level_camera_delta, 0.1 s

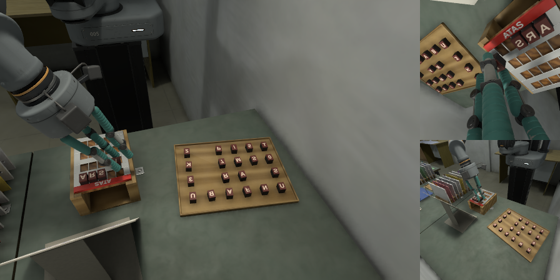R -174 426 357, 38 92 12, -88 40 -28, 26. Camera 562, 4 71 70, 100 -5 0

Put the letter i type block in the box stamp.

R484508497500497500496
